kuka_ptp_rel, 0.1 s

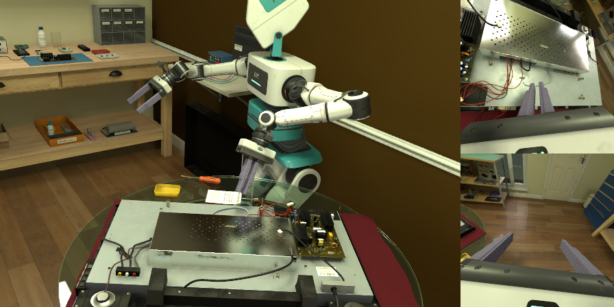R joints 70 41 -64 108 -145 72 55, 648 -157 267, 81 11 -57, 13 -99 0, 128. L joints 36 103 -49 133 -126 65 133, 393 487 162, 45 32 -83, 89 -14 42, 11. Torso joints 307. Base. Camera 923 1664 888, -34 -84 -42, -94 35 6

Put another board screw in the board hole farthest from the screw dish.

L: PTP_REL {A1 0.08, A2 -4.45, A3 1.14, A4 -0.41, A5 -2.59, A6 2.04, A7 0.16}
